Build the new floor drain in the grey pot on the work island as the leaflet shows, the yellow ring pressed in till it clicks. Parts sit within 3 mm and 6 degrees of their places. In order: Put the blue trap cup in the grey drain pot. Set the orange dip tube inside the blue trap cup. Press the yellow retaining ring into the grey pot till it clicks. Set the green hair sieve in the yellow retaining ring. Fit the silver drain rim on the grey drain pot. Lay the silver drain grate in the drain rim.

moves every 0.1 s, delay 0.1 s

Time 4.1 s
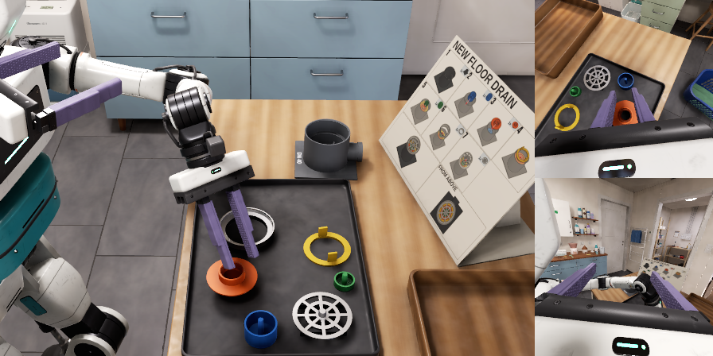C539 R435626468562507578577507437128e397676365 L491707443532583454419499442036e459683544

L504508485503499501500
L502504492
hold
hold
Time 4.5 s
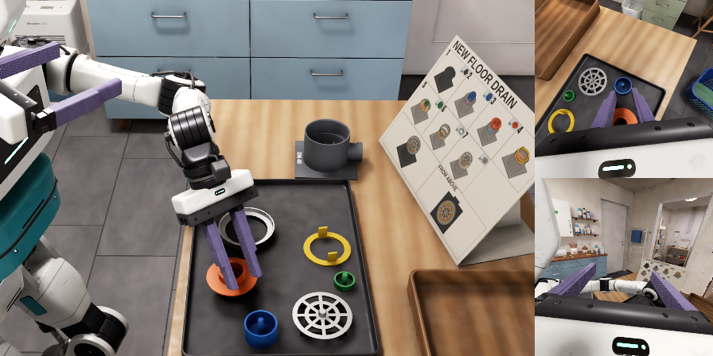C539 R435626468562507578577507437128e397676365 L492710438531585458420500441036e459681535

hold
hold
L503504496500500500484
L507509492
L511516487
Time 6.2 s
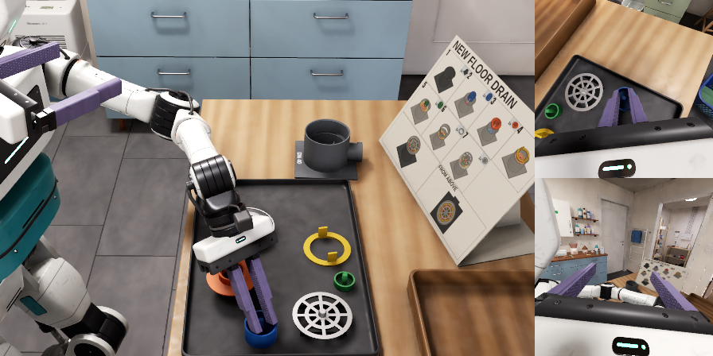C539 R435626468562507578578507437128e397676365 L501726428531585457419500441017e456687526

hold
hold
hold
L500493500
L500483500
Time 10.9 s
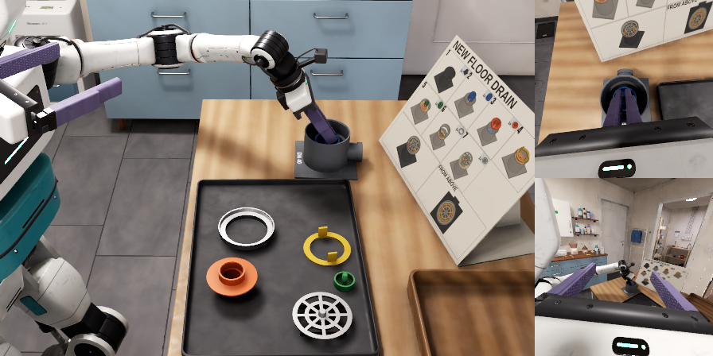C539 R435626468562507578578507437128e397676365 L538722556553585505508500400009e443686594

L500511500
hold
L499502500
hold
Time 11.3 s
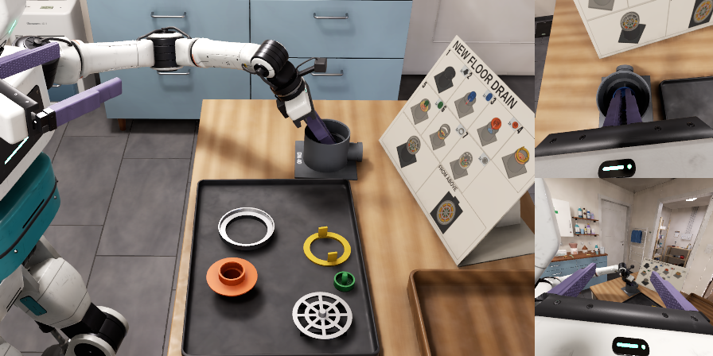C539 R435626468562507578578507437128e397676365 L538726556553585505508500400009e443687595

L500500500
L500500500499500500510
hold
hold
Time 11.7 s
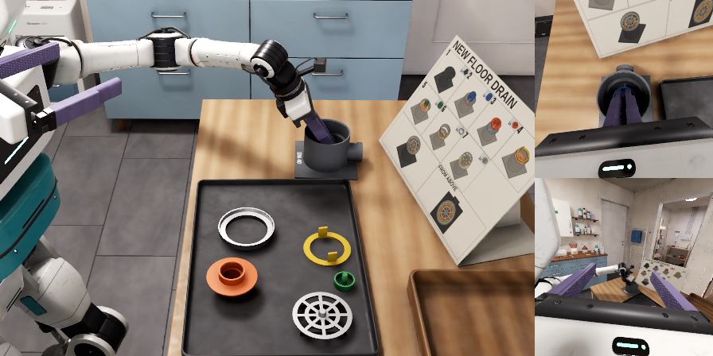C539 R435626468562507578578507437128e397676365 L538726556553585504508500400009e442687595

hold
L500499500
L500492500
L501482500
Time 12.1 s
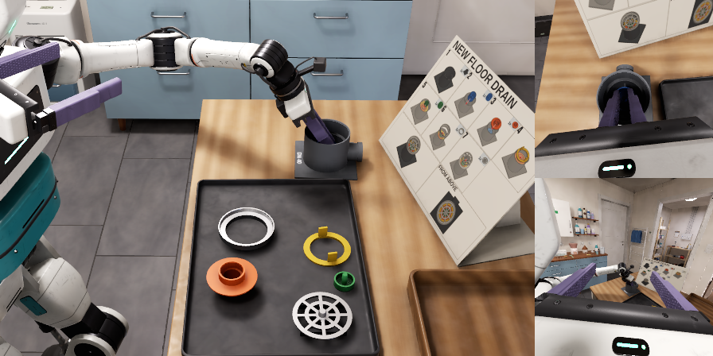C539 R435626468562507578578507437128e397676365 L538726556553585504508499400019e442687595

L500471499
L499463498501500500540
L494462490500503500540
L487468479500506500540
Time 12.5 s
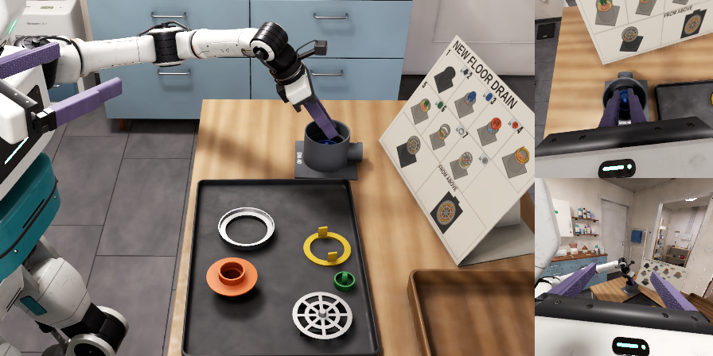C539 R435626468562507578578507437128e397676365 L538714555553585504508500400019e445683594

L479481466500510499540
L473494455500513499539
L471500452500514500500
L470502451499515500500
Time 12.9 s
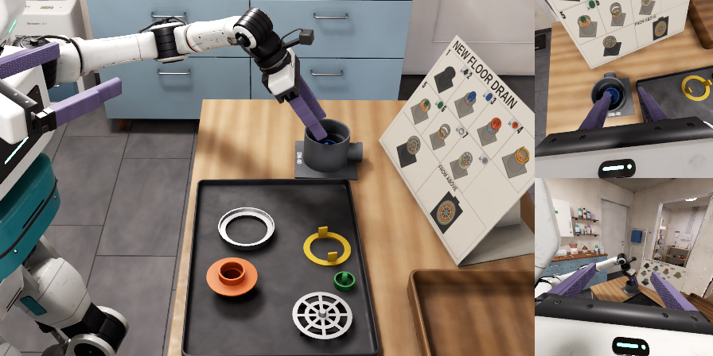C539 R435626468562507578578507437128e397676365 L529705541554584496494500400070e446681592

L470503452499515500500
L470503452499514500500
L470503451499514500500
L470504451500515499500
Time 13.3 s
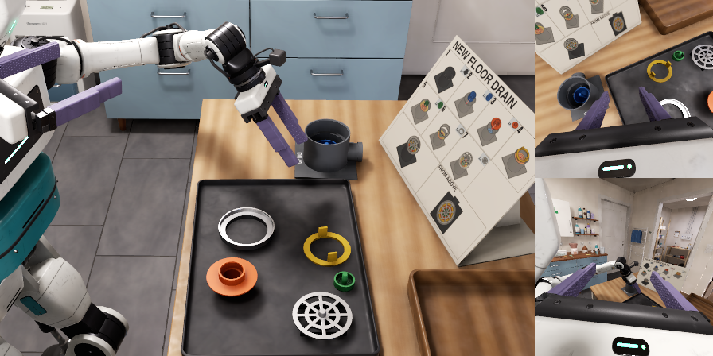C539 R435626468562507578578507437128e397676365 L516706519553583484472499404070e448683589

L470505452500515499500
L470506453499514500500
L470506452499514500500
L469506452499514500500
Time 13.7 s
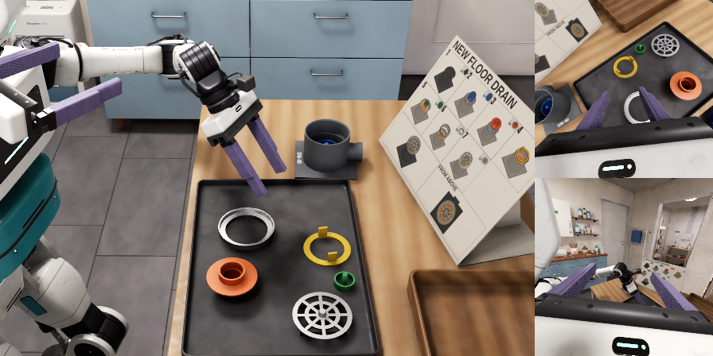C539 R435626468562507578578507437128e397676365 L502708497549583472451499413070e451686581

L469506452499514500500
L470506453500514500500
L472505457500513499500
L476505464499512499500
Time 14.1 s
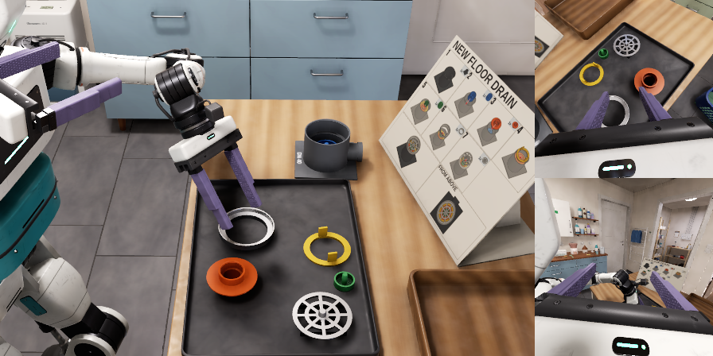C539 R435626468562507578577507437128e397676365 L489710476542582462434499425070e456688569

L482503474499509500500
L489502483499505500500
L495501491499503500500
hold
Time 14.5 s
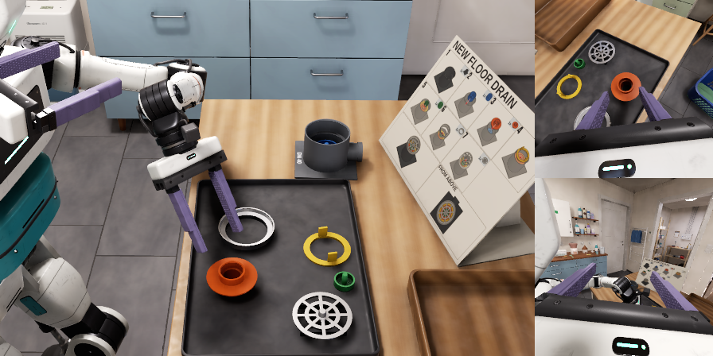C539 R435625468562507578578507437128e397676365 L480712463538582456424500435070e457689561

L500500500500500500500
hold
hold
L504503496
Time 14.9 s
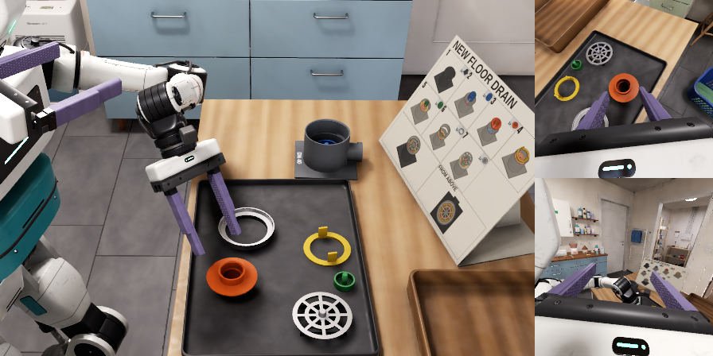C539 R435626468562507578578507437128e397676365 L480712463537582456423500436070e457689561

L508507491
L512512486
L514514483
L512515486
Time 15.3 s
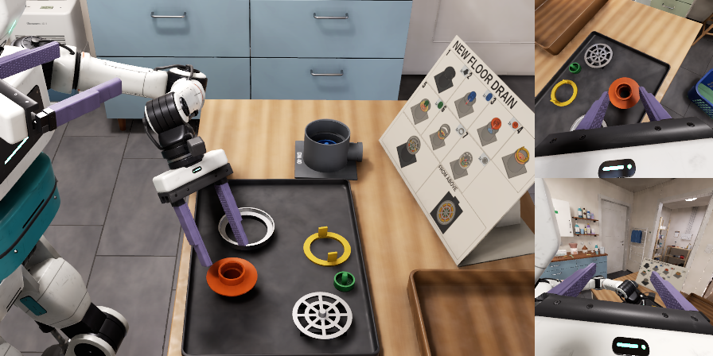C539 R435626468562507578577507437128e397676365 L484716458537582456424500436070e457690558

L508514491
L504512496
L501510499
L500507500
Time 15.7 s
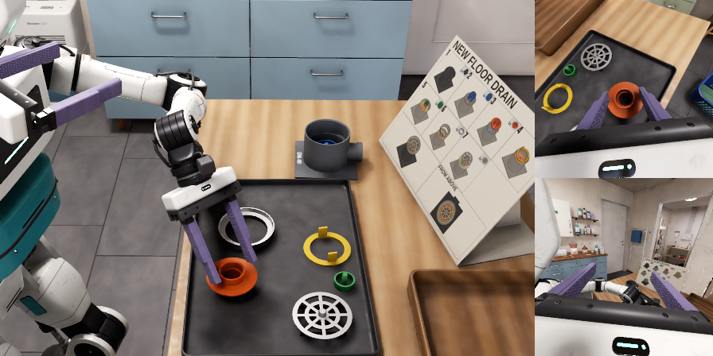C539 R435626468562507578578507437128e397676365 L487722454537582456424500436070e457693555

L500503500500500500460
L500501500500500500460
L500501500500500500460
L500501500500500500460
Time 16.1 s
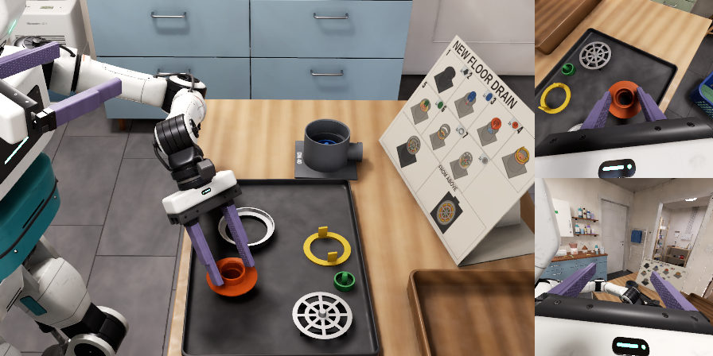C539 R435626468562507578578507437128e397676365 L487723454537582456423500436049e457694555

L500500500500500500490
L500500501500500500490
L500500501500500500490
L500500500
hold
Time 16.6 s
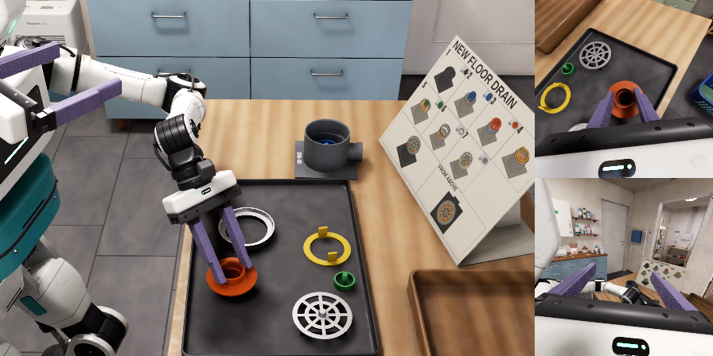C539 R435626468562507578578507437128e397676365 L487723455537582456423500436047e456694555

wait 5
L500493500
L500484500
L501473502500499500500
L503465505500498500500
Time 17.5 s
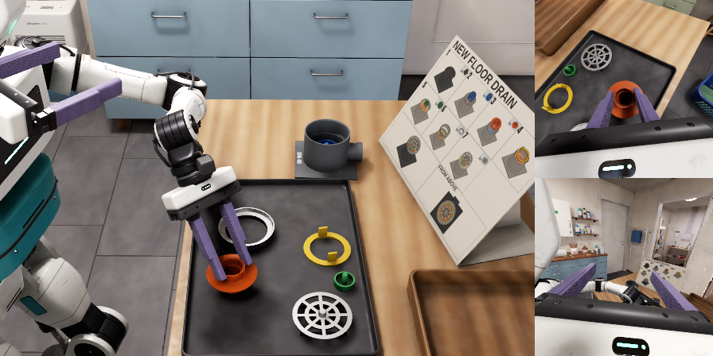C539 R435626468562507578578507437128e397676365 L487719455537582456424500435047e458690554

L507461513500496500500
L512462523500493500500
L518471534500490500500
L522482542501487500500
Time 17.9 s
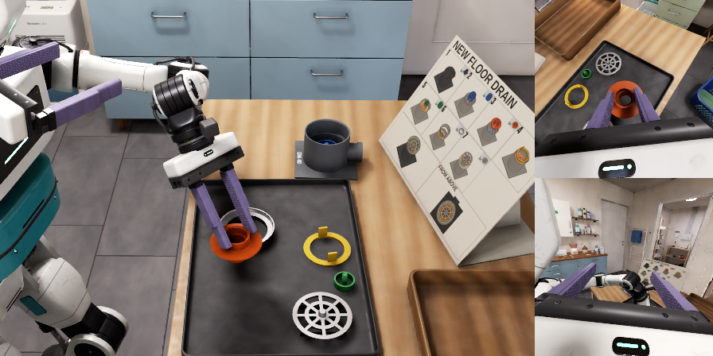C539 R435626468562507578578507437128e397676365 L490704461540581458428500431047e459683556

L524491546501486500500
L525497547500486500500
L525500547500486500500
L524500547500486500500
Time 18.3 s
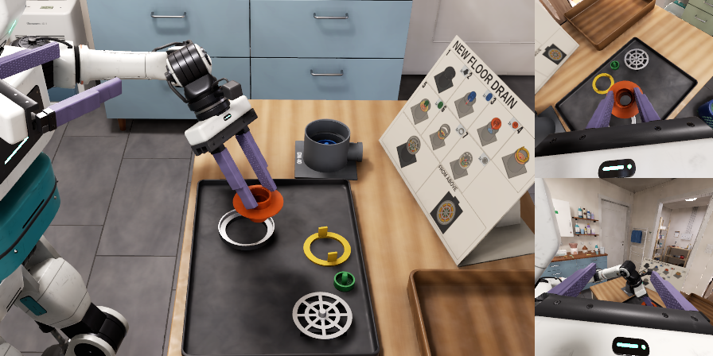C539 R435626468562507578578507437128e397676365 L501699480548582467444499417047e457681567

L524499547500485500500
L524499548501485500500
L524500548501486500500
L524500547500486500500
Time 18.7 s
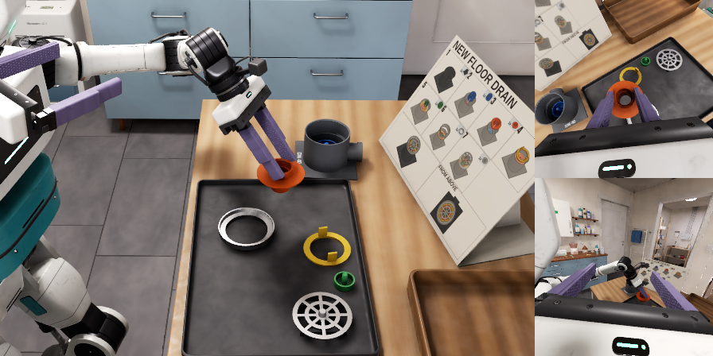C539 R435626468562507578578507437128e397676365 L513698505554582480466500406047e453680580

L524500547500486500500
L524499547500486500500
L523499547501486500500
L522499547501486499500
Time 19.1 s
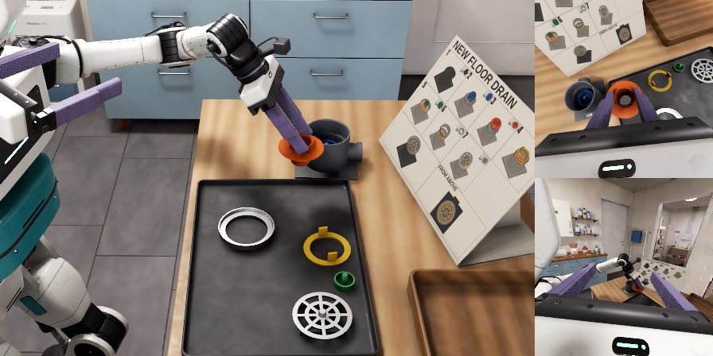C539 R435626468562507578578507437128e397676365 L522698523556582490484499401047e450680586

L520499542500487499500
L517500535500489500500
L512499525501492500500
L508499516501495500500
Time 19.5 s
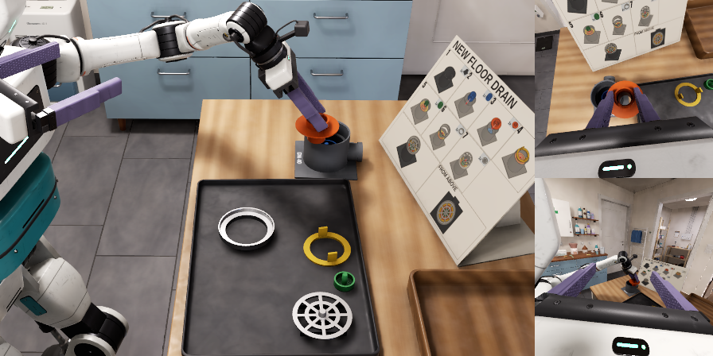C539 R435626468562507578578507437128e397676365 L531698542557582501504499400047e448678590

L504500508
L501500502
L500500500500500499500
hold
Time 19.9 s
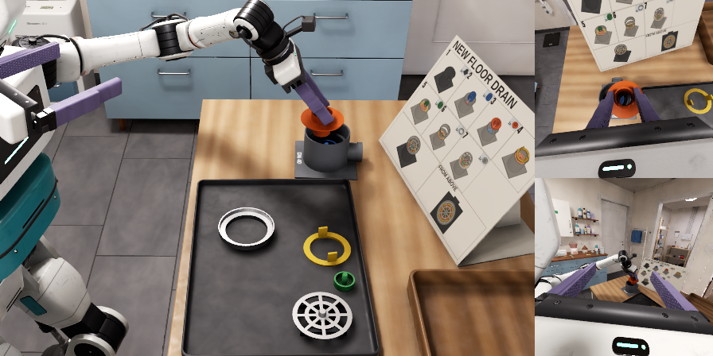C539 R435626468562507578578507437128e397676365 L533698546557582505508500400047e447678591

hold
L503502506
L506505513
L509509519
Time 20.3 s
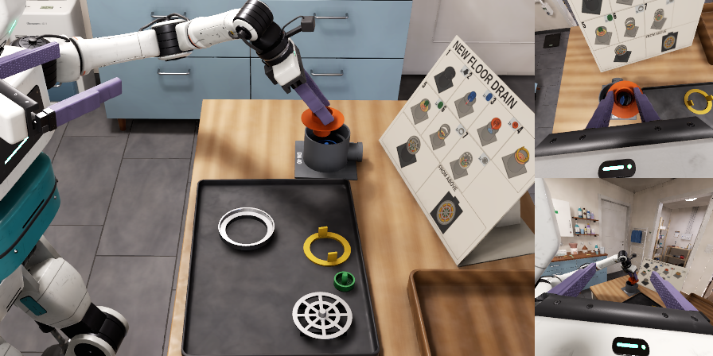C539 R435626468562507578578507437128e397676365 L533698547558582505508500400047e447678591

L511512521
L508518514
L503523506
L500523501
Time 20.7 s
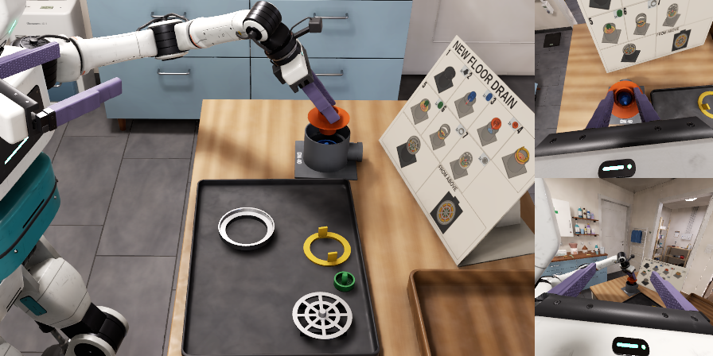C539 R435626468562507578578507437128e397676365 L537704555557582504508500400047e445680594

L500520500
L500516500
L499513500
L500512500
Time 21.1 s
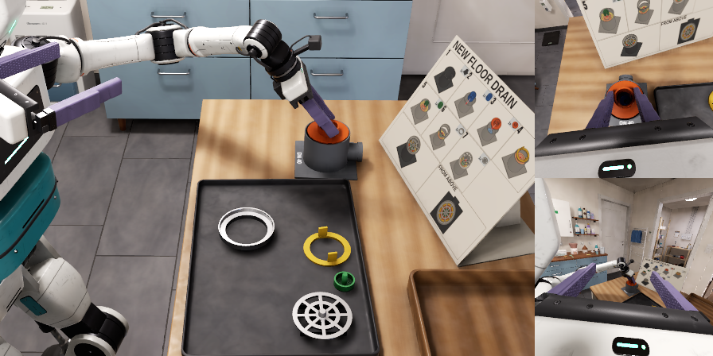C539 R435626468562507578578507437128e397676365 L537713555558582505508500400047e443684596

L501513500
L500511500
L500510500
L500506500
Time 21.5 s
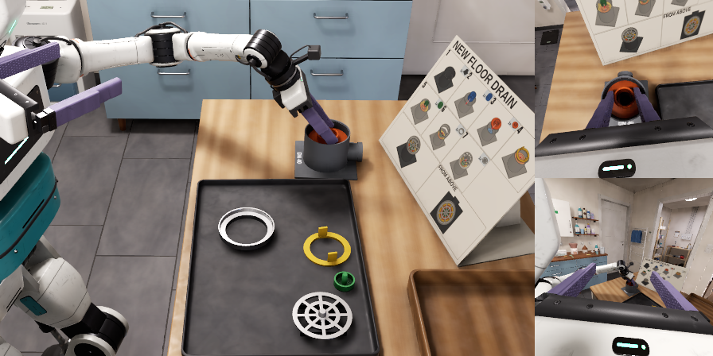C539 R435626468562507578578507437128e397676365 L537719555558582505508500400047e442686596

hold
hold
L500501500500500500510
L500501500500500500507
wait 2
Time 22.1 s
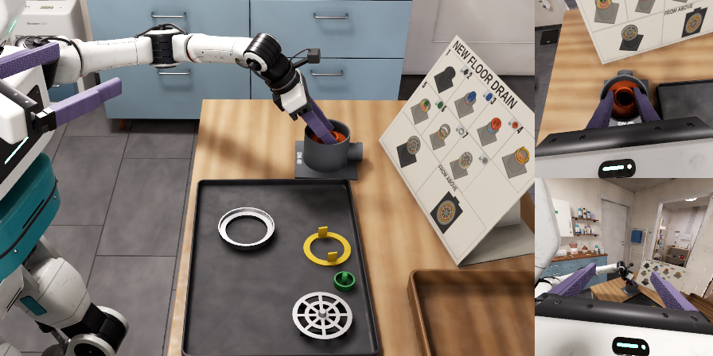C539 R435625468562507578578507437128e397676365 L537720555558582505508500400047e441686596

hold
hold
L500496500
L500489500
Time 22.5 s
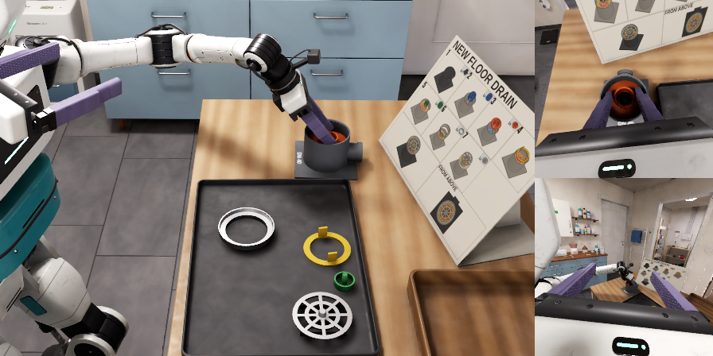C539 R435626468562507578578507437128e397676365 L537720555558582505508500400054e441686596

L500479499
L499469498
L497469488500499500476
L494478471
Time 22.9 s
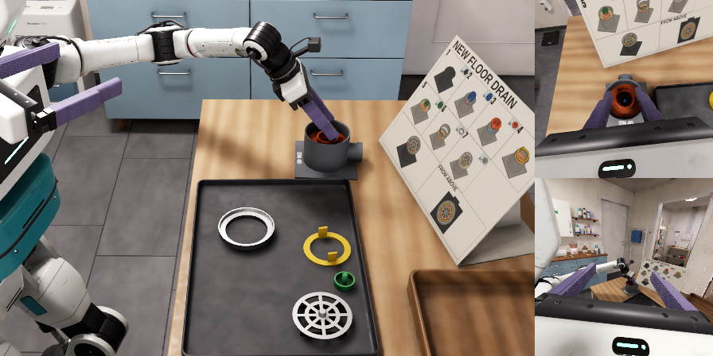C539 R435626468562507578578507437128e397676365 L537711555558582505508500400054e443683595

L492488459500498500500
L491495454500497500500
L490500451500498500500
L490503450500498499500
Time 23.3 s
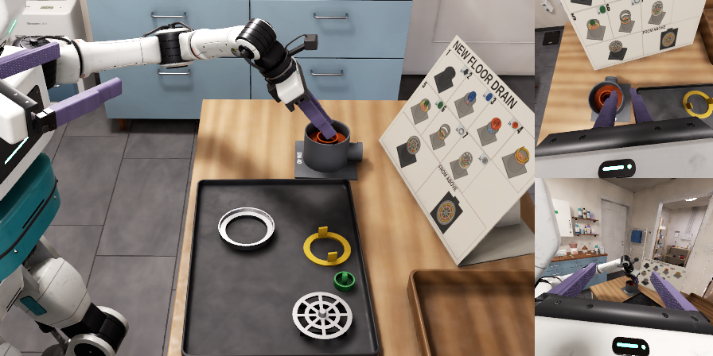C539 R435626468562507578577507437128e397676365 L534705539558582506511500401030e450681586

L490504451500498499500
L489506451500498500500
L489508451500498500500e511496466
L490511452500498499500e509494467
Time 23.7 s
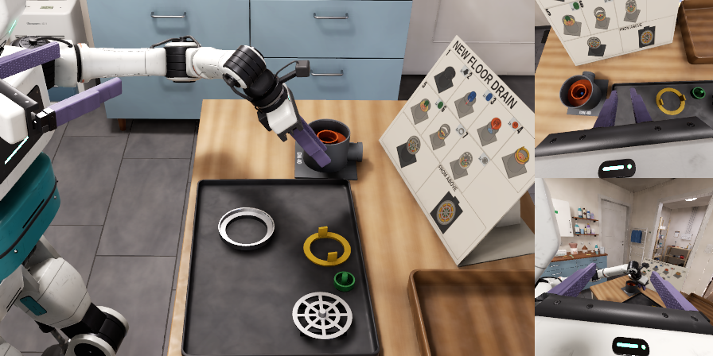C539 R435626468562507578577507437128e397676365 L529707514558581508515500401030e457681567

L490513452500498499500e507493467
L490515453500498500500e506491464
L491514456500498500500
L492513462
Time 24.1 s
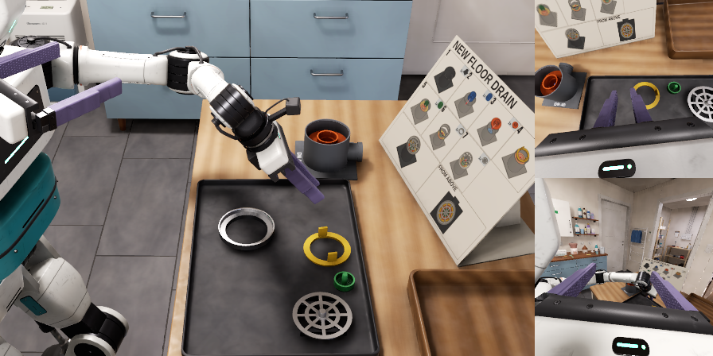C539 R435625468562507578577507437128e397676365 L525712495558581511518500402030e460679555

L493511471499499499500e500497478
L496507480e500493486
L498503488e500496492
L499502495e500500497
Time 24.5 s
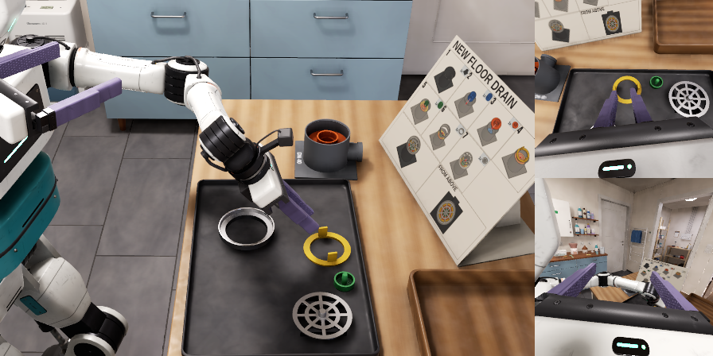C539 R435625468562507578578507437128e397676365 L522717481559580512520500402030e460677544

Le500500500
hold
hold
hold
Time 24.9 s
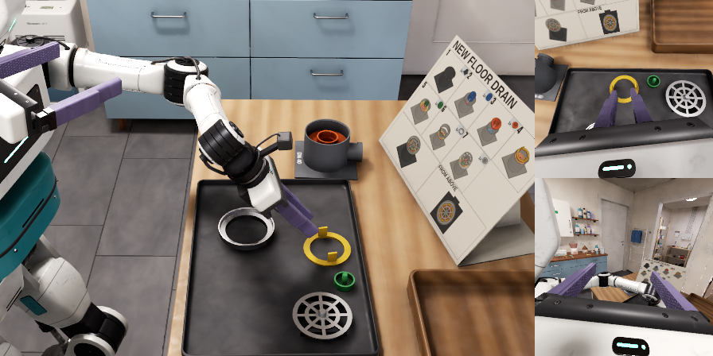C539 R435625468562507578578507437128e397676365 L522717480559580511520499402030e460677543

hold
L505504501
L512508503
L518512504
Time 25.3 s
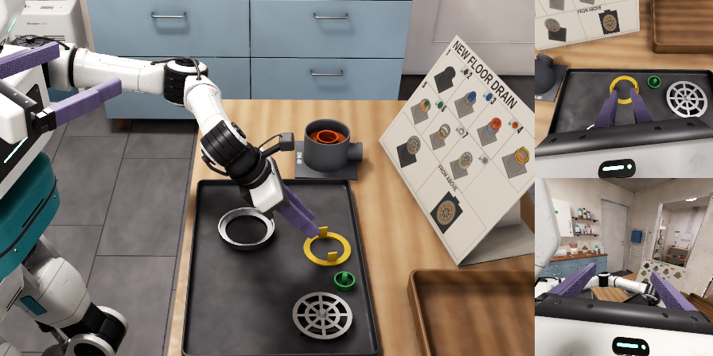C539 R435625468562507578578507437128e397676365 L524718481559580511520499402030e460677543

L522515504
L519515504500501500500
L513514503
L507512502500500500500
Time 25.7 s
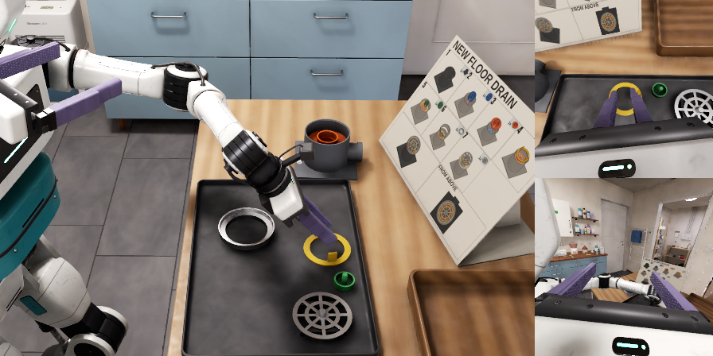C539 R435626468562507578577507437128e397676365 L532725482558580511519500402030e460679542

L502511500
L500507500
L500502500500500500530
L500500500
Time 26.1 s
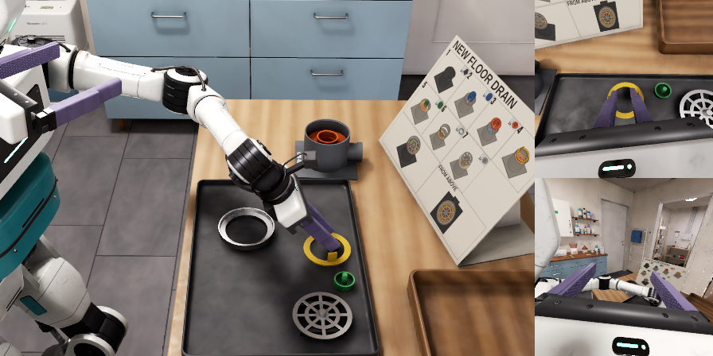C539 R435626468562507578578507437128e397676365 L533729483558580512520500402030e459681542

hold
L500501500
hold
hold
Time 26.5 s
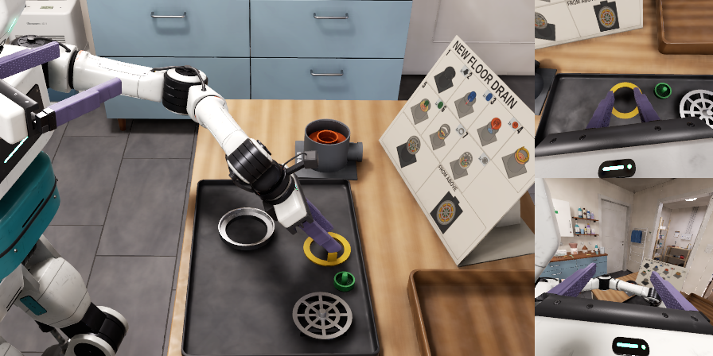C539 R435626468562507578578507437128e397676365 L533729483558580511520500402047e459681541

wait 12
L500493500
L500484500
L501471502
L500463506500501500500
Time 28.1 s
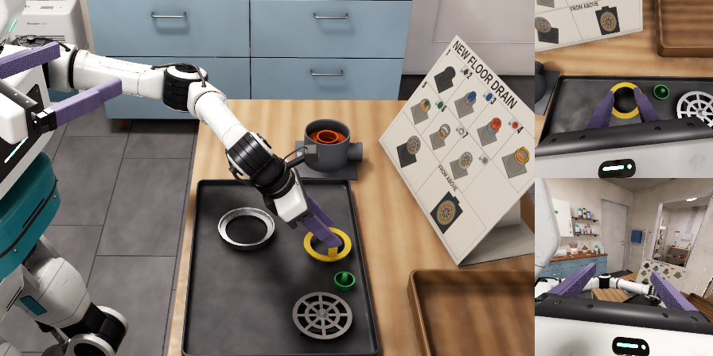C539 R435626468562507578578507437128e397676365 L533724483558581512520500402047e460679541

L501459516500502500500
L502462527500503500500
L503472538500504500500
L503484546500504500500
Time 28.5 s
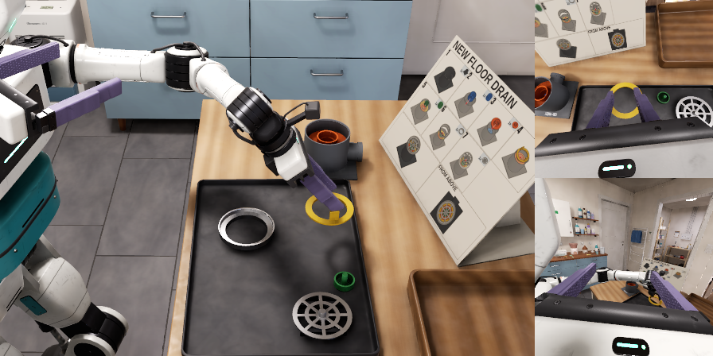C539 R435625468562507578578507437128e397676365 L534707492559580509516500401047e461672548

L504492550500505500500
L504498551500505500500
L503499551500505500500
L503500551501505501500
